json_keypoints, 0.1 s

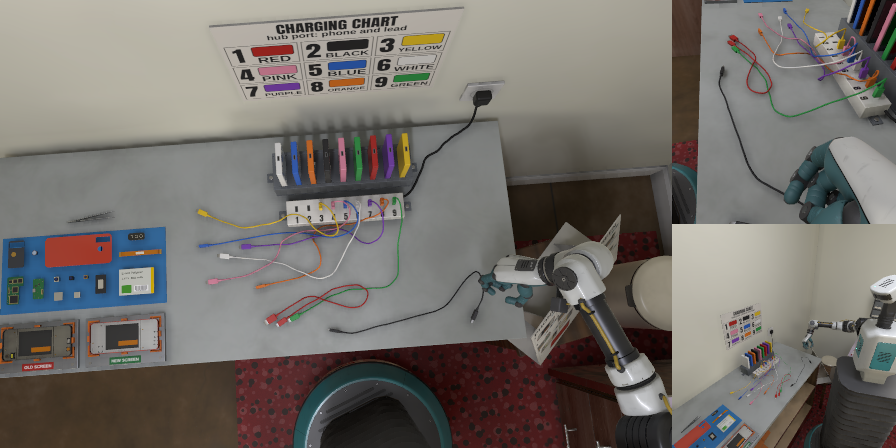R 336 -432 948, -41 30 -86, 80 58 -18, 11, tips 17 28 107, 18 65 108, 6 43 75, -10 41 66, -21 39 60. Base. Camera 465 -107 2091, 15 -7 -99, -44 -90 -1
{"arm": {"points": [385.4, -467.6, 1051.2, 323.9, -441.0, 950.5, 348.9, -423.0, 944.8], "thumb": [17.3, 28.2, 106.6], "index": [17.6, 65.4, 107.6], "middle": [6.0, 43.5, 74.7], "ring": [-9.8, 40.6, 65.8], "little": [-21.4, 39.5, 59.6]}, "base": [0.0, 0.0, 0.000]}

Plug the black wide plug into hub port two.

{"arm": {"points": [377.2, -472.2, 1006.8, 326.7, -437.4, 902.5, 351.6, -418.4, 901.5], "thumb": [17.4, 27.6, 106.6], "index": [16.9, 65.4, 107.4], "middle": [5.7, 43.6, 73.9], "ring": [-9.8, 40.7, 65.7], "little": [-20.9, 39.6, 58.7]}, "base": [-0.1, -0.1, 0.000]}
